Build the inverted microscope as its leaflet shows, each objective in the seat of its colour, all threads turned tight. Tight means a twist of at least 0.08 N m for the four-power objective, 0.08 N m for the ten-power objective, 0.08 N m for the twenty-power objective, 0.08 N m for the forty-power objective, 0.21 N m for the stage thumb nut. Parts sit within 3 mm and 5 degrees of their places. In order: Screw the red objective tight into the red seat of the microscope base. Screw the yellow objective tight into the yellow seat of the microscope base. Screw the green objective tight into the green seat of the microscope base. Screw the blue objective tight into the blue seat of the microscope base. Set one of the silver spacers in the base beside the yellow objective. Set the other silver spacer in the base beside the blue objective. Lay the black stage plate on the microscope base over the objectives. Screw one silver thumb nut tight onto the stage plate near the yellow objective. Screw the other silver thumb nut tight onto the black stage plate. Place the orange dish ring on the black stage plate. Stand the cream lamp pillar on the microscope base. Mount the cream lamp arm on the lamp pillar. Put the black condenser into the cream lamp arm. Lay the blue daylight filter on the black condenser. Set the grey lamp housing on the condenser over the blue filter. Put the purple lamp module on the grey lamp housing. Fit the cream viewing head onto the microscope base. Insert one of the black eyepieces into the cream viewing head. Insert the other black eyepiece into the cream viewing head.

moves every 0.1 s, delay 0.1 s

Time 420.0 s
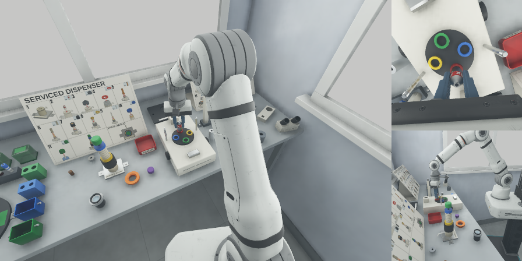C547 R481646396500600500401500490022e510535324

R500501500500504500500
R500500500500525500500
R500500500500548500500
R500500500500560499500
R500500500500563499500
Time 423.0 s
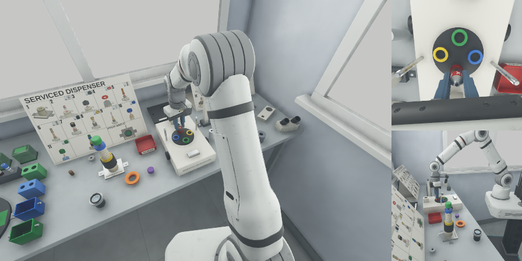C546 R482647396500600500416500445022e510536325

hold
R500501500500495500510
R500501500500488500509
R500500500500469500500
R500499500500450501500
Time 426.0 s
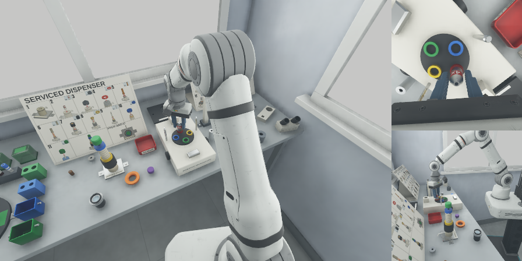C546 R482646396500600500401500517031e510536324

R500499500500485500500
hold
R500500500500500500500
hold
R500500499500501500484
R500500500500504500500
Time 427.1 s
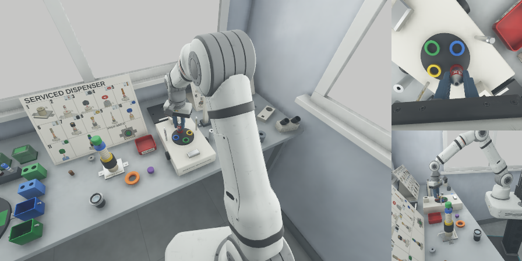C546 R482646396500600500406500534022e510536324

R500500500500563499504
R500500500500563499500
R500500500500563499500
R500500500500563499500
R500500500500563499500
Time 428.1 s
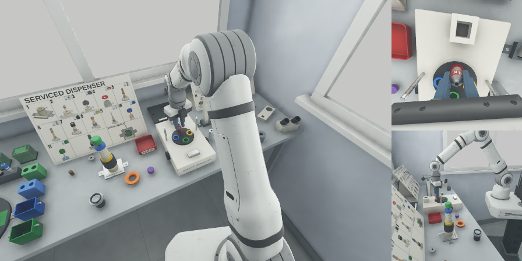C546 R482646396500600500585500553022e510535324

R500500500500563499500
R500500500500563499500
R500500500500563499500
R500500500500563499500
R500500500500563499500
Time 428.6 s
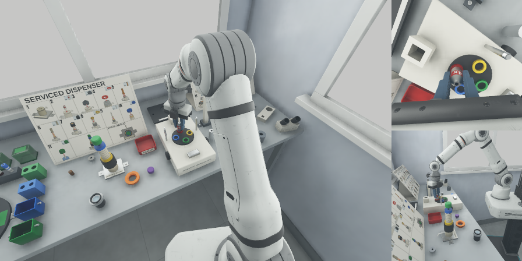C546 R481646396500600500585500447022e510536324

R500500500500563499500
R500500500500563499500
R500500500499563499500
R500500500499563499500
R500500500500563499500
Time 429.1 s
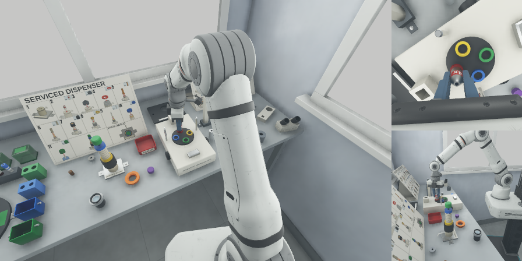C546 R481646396500600500489500401022e510536324

R500500500500563499500
R500500500500559499500
R500500500500539500500
hold
hold
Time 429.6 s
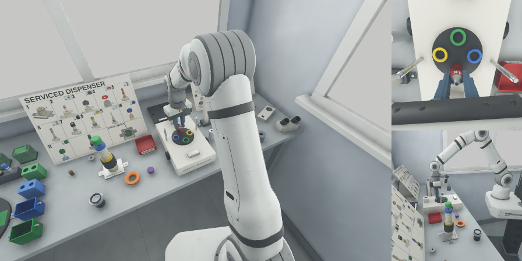C546 R481646396500600500415500447022e510536324

R500500500500500500500
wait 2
R500500500500496500510
R500500500500489500508
R500500500500469500500
R500500500500450500500
R500499500500439500500
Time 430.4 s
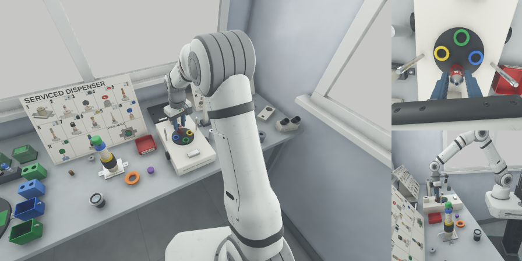C546 R482647396500600500427500431030e510536324

R500499500500437501500
R500499500500437501500
R500500499500437500500
R500500499500437500500
R500500500499437500500
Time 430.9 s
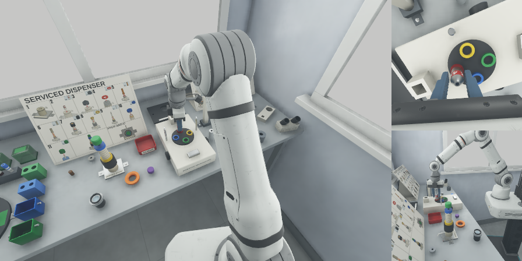C546 R481646396500600500528500404030e510536324

R501500500499437500500
R500500500500437501500
R500499500500437501500
R500499500500437501500
R500500500500437500500
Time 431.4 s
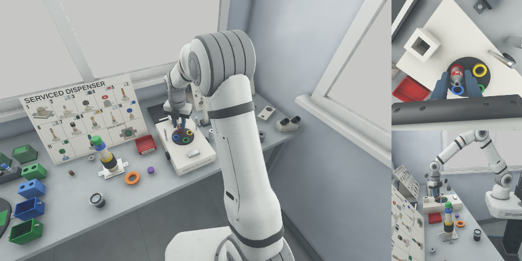C546 R481646396500600500599500484030e510536324

R500500500500437500500
R500500500500437500500
R500500500500437501500
R500500500500437501500
R500499500500437500500
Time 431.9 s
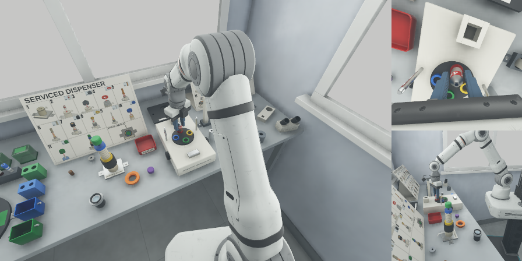C546 R481646396500600500558500582030e510536324

R500499500500437500500
R500500499500437500500
R500500500500437501500
R500500500500437501500
R500500500500437500500
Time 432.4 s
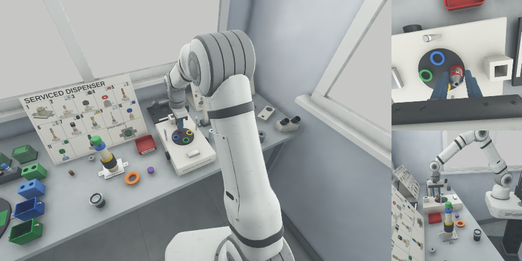C546 R481646396500600500452500587030e510536324

R501500500500437500500
R500499499500437501500
R500499500500441501500
R500500500500462500500
R500500500500485500500
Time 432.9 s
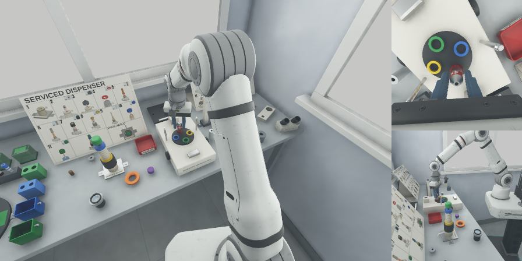C546 R481646396500600500400500496030e510536324

hold
R500499500500500500500
R500500500500501500485
R500500500500504500500
R500500500500511500500
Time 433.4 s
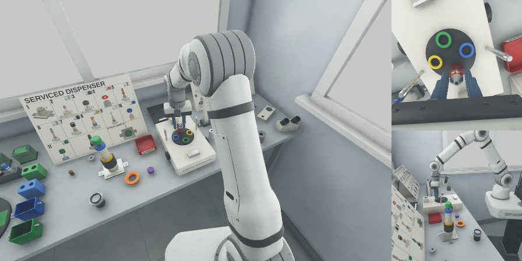C546 R481646396500600500401500483028e510536324

R500500499500530500500
R500500499500550500500
R500500499500561499500
R500500499500563499504
R500500499500563499500
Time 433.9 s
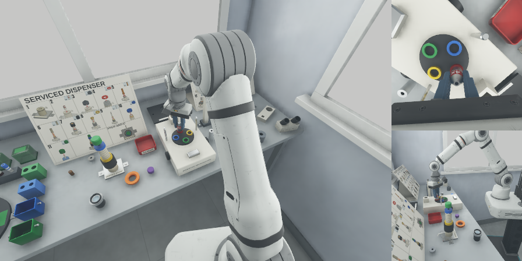C546 R482646396500600500410500544022e510536324

R499500500500563499500
R499500500500563499500
R499500500500563499500
R499500500499563499500
R499500500499563499500
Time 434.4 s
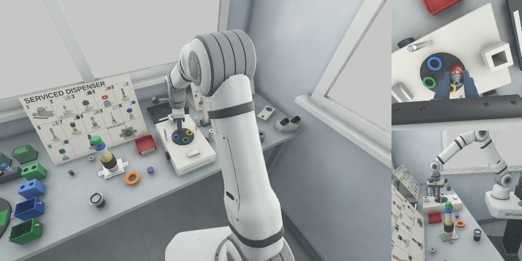C546 R482646396500600500500500600022e510536324

R499500500500563499500
R499500501500563500500
R499500501500563500500
R499500501500563499500
R500500501500563499500
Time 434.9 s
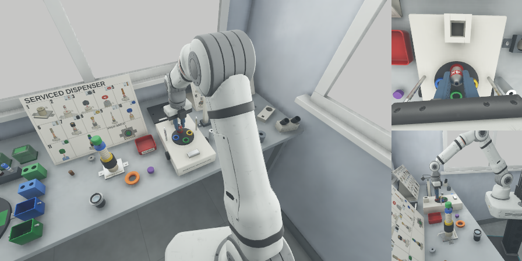C546 R482646396500600500590500543022e510536325

R500500501500563499500
R500500501500563499500
R500500501500563499500
R500500501500563499500
R500500501500563499500
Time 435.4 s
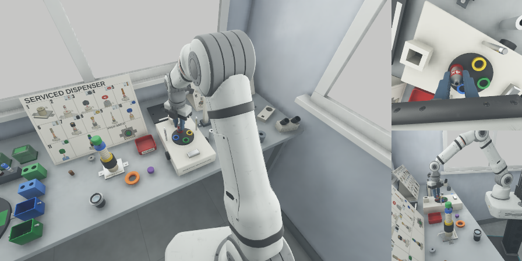C546 R481647396499600500578500438022e510536325

R501500501500563499500
R501500501500563499500
R501500500500563499500
R501500500499563499500
R501500500499563499500
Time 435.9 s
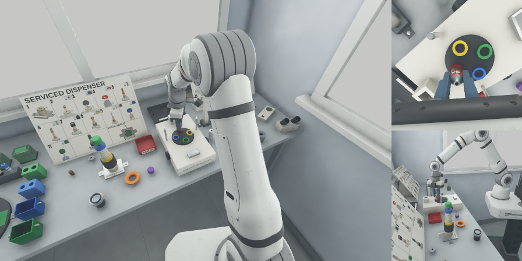C546 R481647396499600501478500402022e510535324

R501500500499559499500
R501500500499539499500
hold
hold
hold
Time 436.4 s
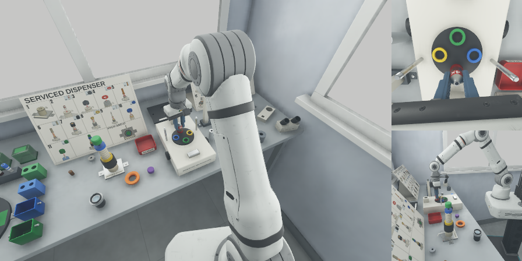C546 R482647396500600500415500447022e510536324

R500500500500496500510
R500500500500489500508
R500500500500472500500
R500500500500455500500
R500499499500445500500
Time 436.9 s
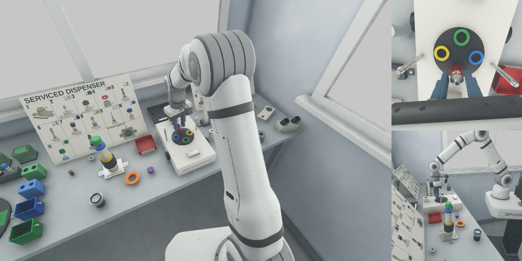C546 R481647396500600500426500432030e510536324

R500499499500443500500
R500500500500443500500
R500500500500443501500
R500500500499443501500
R500499500500444500500
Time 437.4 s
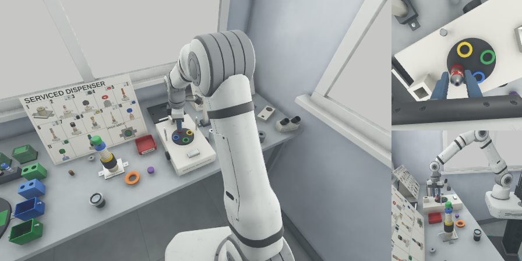C546 R481647396500600500517500401030e510536324

R500500500500444500500
R500499500500447500500
R500500500500465500500
R500500500500486500500
hold
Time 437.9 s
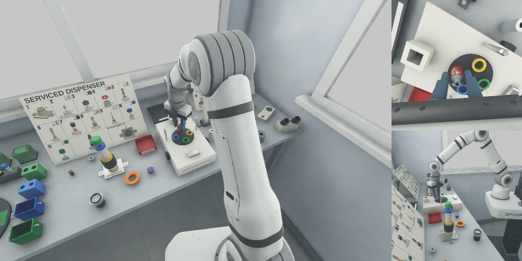C546 R481647396500600500587500451030e510536324

hold
R500499500500504500485
R500499500500511500500
R500500500500528500500
R499500500500546500500
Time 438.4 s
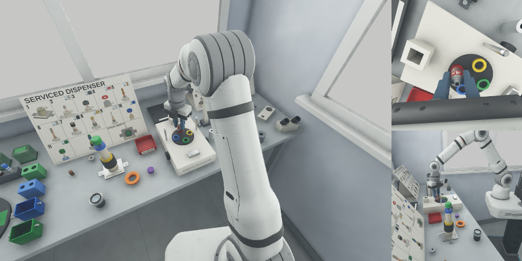C546 R482646396500600500585500447022e510536325

R499500500500555500500
R499500500500557500500
R499500500500557499504
R499500500500557499500
R499500500500557499500
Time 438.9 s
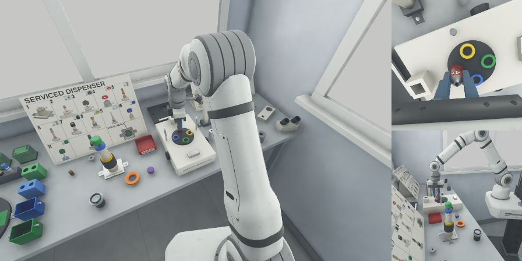C546 R482647396500600500510500400022e510536325

R499500501500557499500
R499500501500557499500
R500500500500554500500
R501500500500536500500
hold
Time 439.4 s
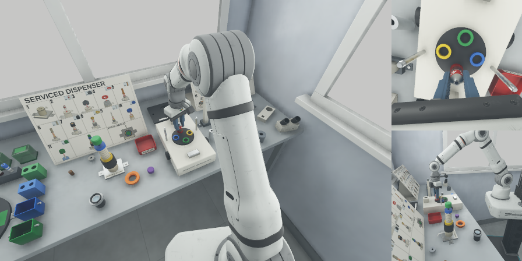C546 R481647396500600500423500436023e510536324

R500500500
hold
R500500500500501500511
hold
R500499500
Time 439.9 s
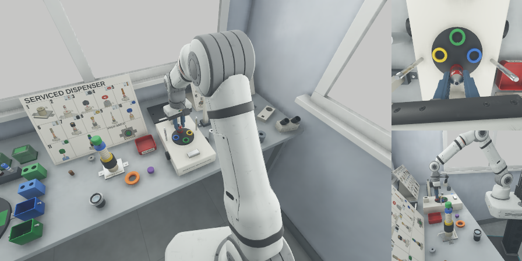C546 R481647396500600500415500447028e510536325

R500498500
R500495500
R500484500
R502471500500498500500
R514460503499491500500
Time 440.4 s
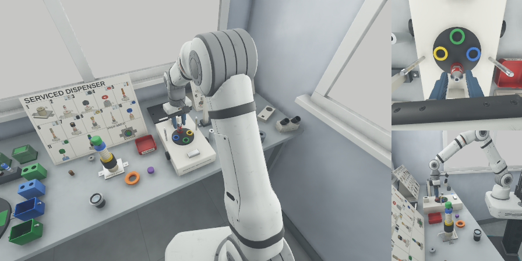C547 R482642396500600500415500447033e510535323

R529457508499482500500
R547468515499471501500
R559482519499463501500
R565494522499459501500
R565501525500457500500
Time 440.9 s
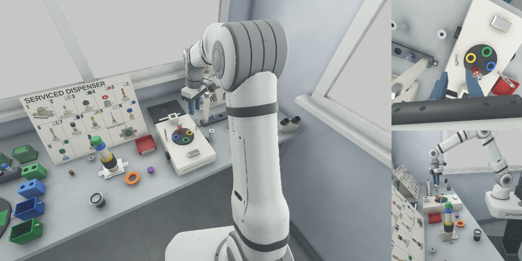C546 R502627403499600499447499415033e520531320

R561508529500456500500
R558513535500454500500
R553517541500453501500
R550520545501453501500
R546522547501453500500
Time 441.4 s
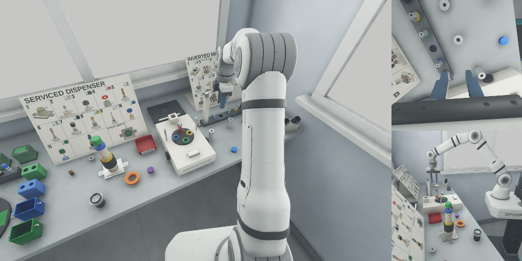C546 R532632420499600498524498403033e531538332

R544524548501452500500
R541526549501453501500
R538529546501456501500
R528533534501468500500
R516533520501481500500
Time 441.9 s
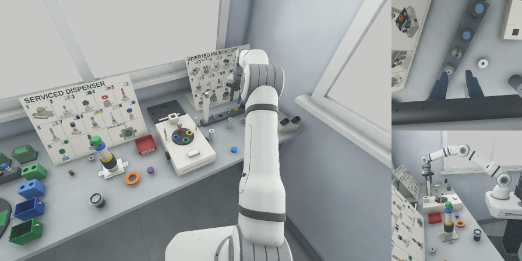C547 R554646444500600499586500449033e542563353

R505521508501491500500
R501507503
hold
hold
hold
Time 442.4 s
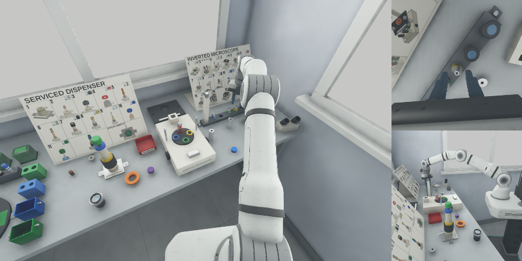C546 R557653447500600499592500460033e545573358

R500500499
R500505500
R500515500
R500523501
R500526500
R500519500
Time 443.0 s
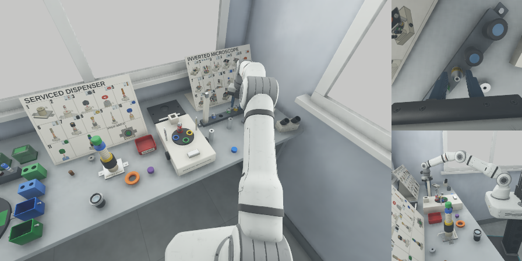C546 R557660447500600499592500460033e545575359

R500509500
hold
hold
R500500500501500500467
hold
R500499499500500500500
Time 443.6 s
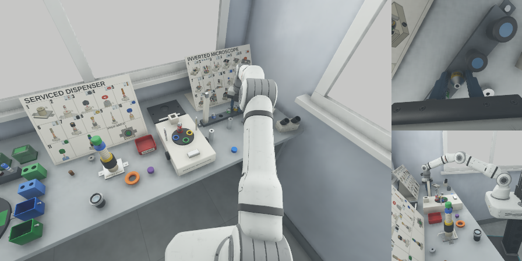C546 R557664447500600500592500460033e545577359

hold
hold
hold
R500498500
R500487500
R498473498500498500500
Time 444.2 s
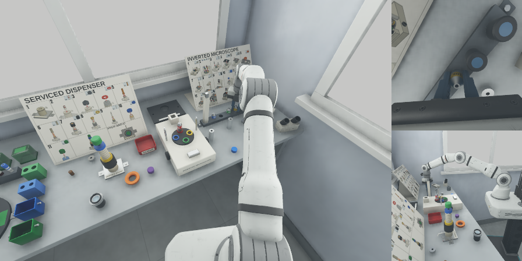C546 R557663447500600500592500460022e545577359

R490459489500487500500
R479453478500475500500
R468456468500465500500
R461463462499459501500
R458470459498455501500
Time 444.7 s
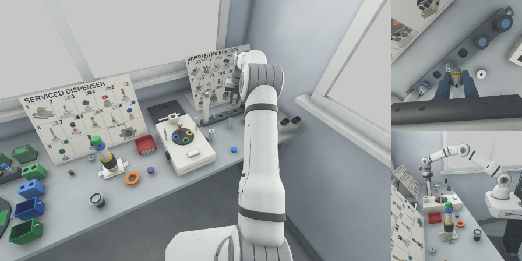C546 R549645440500600500599500489022e541560351

R457472458498454502500
R456474457499454502500
R456475457499454502500
R456476458499453502500
R455477459499453502500
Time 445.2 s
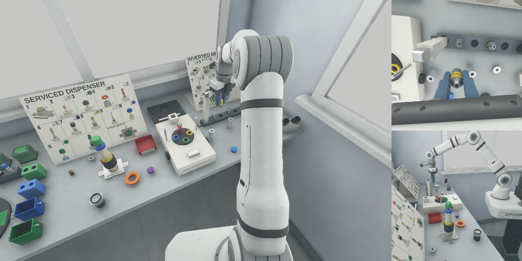C546 R527631418499600498576502565022e531539332

R454481458500453503500
R454485459500453503500
R457493463500452502500
R461503469501453501500
R468522480502454500500
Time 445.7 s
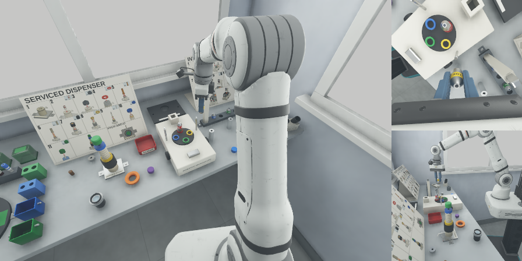C546 R504622398498600497502503600022e523528316

R476536489503457499500
R486542496502469499500
R493536500502483500500
R498522500501493500500
hold
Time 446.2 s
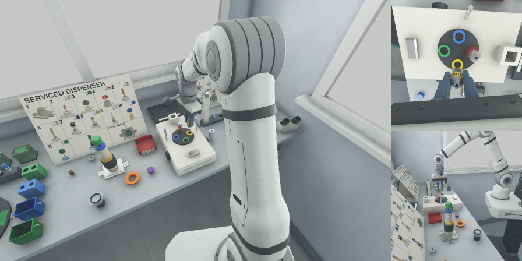C546 R493638392500600500443500582022e517529317

hold
hold
hold
hold
R500510500
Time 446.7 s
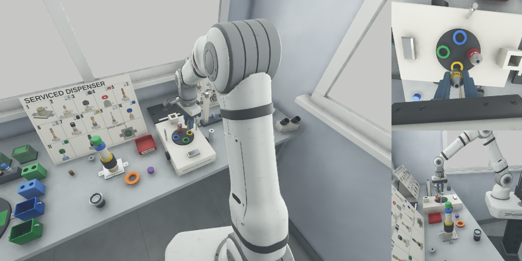C546 R493640392501600500441500581022e516530318

R501519500
R500519500
R500510500
R500504500
R501501500500504500500
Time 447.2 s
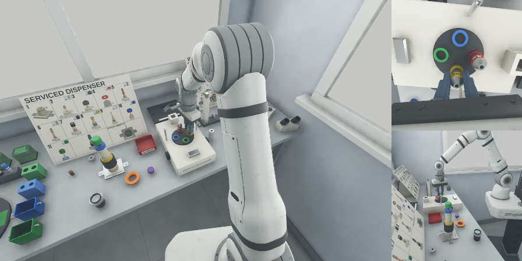C546 R493647392501600501441500581022e515532321

R500501500500524500500
R500501501500547500500
R501501501500560500500
R501501501500563500500
R501501500500563499500
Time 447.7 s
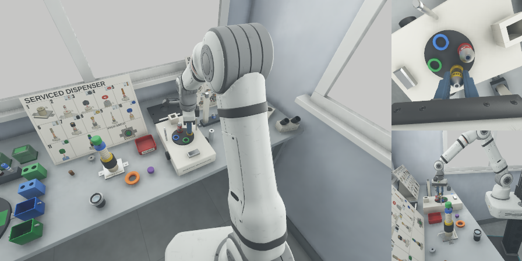C546 R493647392500600500503500600022e515532321

R501501500500563499500
R501501500500563500500
R501501500500563500500
R501501500499562499500
R501501500499562499500
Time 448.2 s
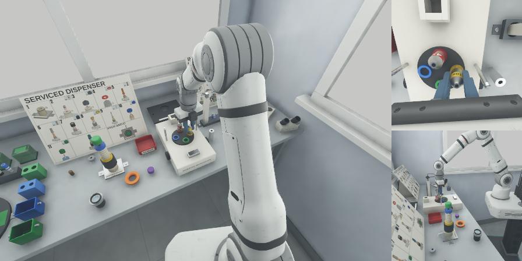C546 R493647393500600500590500543022e515532321

R501501499500563499500
R501501499500563499500
R501501499500563499500
R500501499500563499500
R500501499499563499500
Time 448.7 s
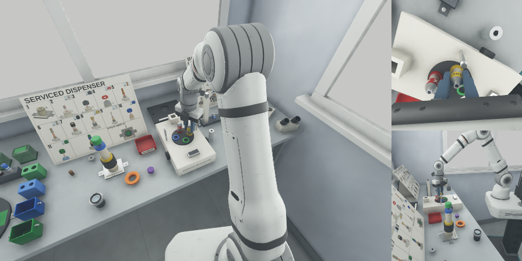C546 R493647393499600500579501439022e516532321

R500501499499563499500
R500501499500563499500
R500501499500562499500
R500501499499562499500
R500501500499563499500
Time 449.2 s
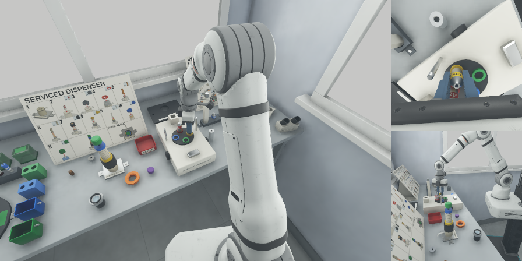C546 R493647392499600501481501402022e516532321

R500501500499563499500
R500501500499559499500
R500501500499538499500
hold
R500501500499503500500
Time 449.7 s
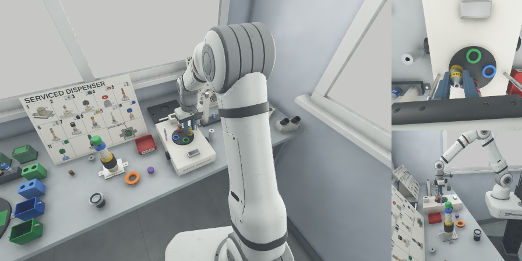C546 R493647392500600501412500452022e516532321

hold
hold
R500501500499496500510
R500501500500489500508
R500501500499469500500
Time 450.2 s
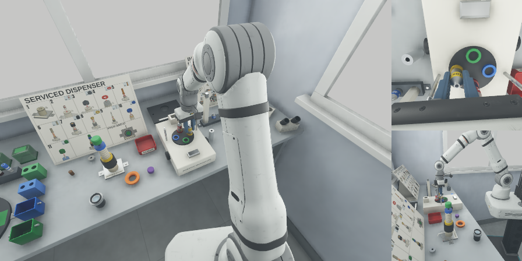C546 R493647392500600501413500450026e516532321

R500500500499450500500
R500499500500439500500
R500499501500437500500
R500498500500437500500
R500499500500437501500
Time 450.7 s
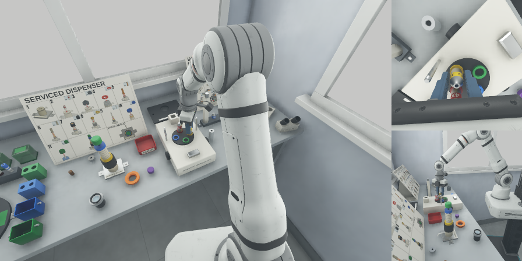C546 R493647392500600500488500401030e516532321

R500499500500437501500
R500499500500437500500
R500499500500437500500
R500499500500437500500
R500499500500437500500
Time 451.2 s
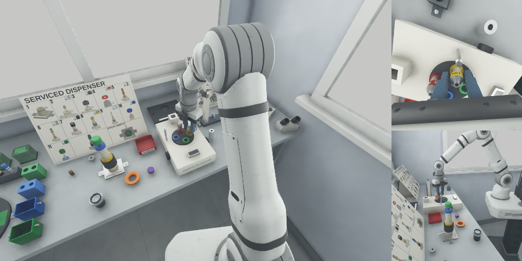C546 R493647392500600500584500446030e516532321

R500499500500437500500
R500499500500437500500
R500499500500437500500
R500500500500437500500
R500500499499437500500
